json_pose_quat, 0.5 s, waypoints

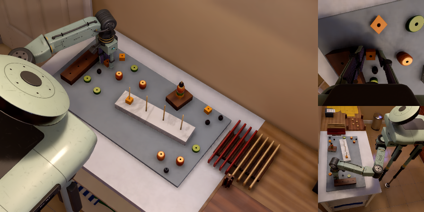R 708 224 35, 0 0 -100, -19 -98 0, 37. Base. Camera -278 -679 1649, 48 30 -82, 60 -80 6
{"arm": {"position": [0.708, 0.224, 0.035], "rotation": [0.001, 0.996, -0.093, 0.000], "gripper": 0.037}, "base": [0.000, 0.000, 0.000]}

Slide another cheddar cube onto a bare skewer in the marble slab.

{"arm": {"position": [0.708, 0.224, 0.033], "gripper": 0.020}}
